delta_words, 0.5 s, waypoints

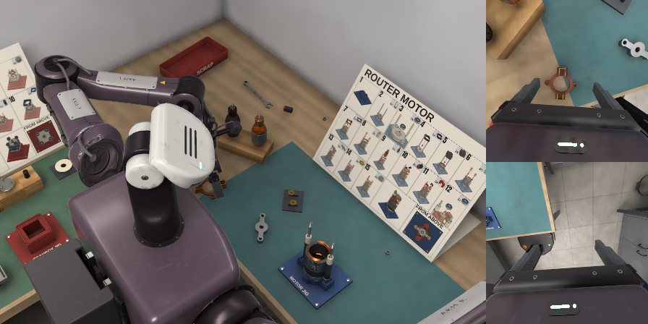R 407 930 353, 0 100 0, 59 0 -81, 110. L -75 1212 1009, 18 98 4, 24 -1 -97, 106. Base. Camera 1269, 0 75 66, 100 0 0

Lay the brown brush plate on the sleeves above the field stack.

R right 1 near 1 L left 16 down 16 away 10 tipaway 0 B500500500
